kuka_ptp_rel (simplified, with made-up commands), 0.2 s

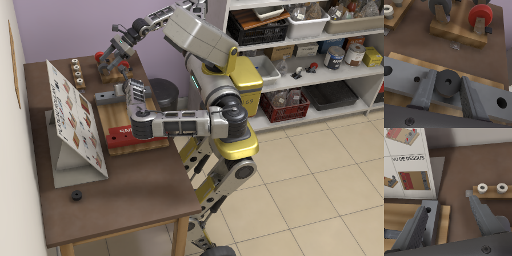R joints 82 116 -90 136 -100 32 10, 374 -377 980, 76 20 -62, 26 -97 0, 62. L joints 84 -13 -105 86 -119 29 31, 320 -299 890, 7 -76 -64, -100 -9 0, 35. Torso joints 375. Base. Camera 598 1217 2169, -27 -67 -70, -95 30 8

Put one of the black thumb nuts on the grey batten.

L: GRIP(24.6)
